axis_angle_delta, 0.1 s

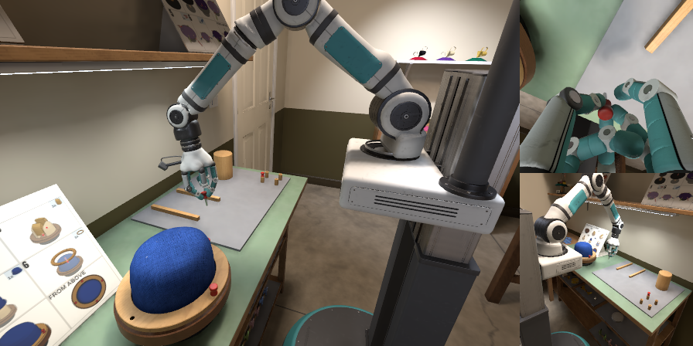R 572 105 951, -22 1 -98, -40 -91 9, 8, tips 0 -15 146, 28 -9 146, 7 8 146, -6 8 146, 20 7 93. Base. Camera 167 740 1349, 30 -86 -40, -94 -34 2

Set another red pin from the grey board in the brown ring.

position: 0.7 6.3 0.3; rotation: 0.19 -0.05 0.98 9.9; gripper: 0.0; thumb: 0.0 1.1 -0.7; index: 0.0 0.0 0.0; middle: -0.6 -0.7 -0.5; ring: 0.6 -0.7 -0.5; little: 0.0 0.1 0.0
base: 0.0 0.0 0.0
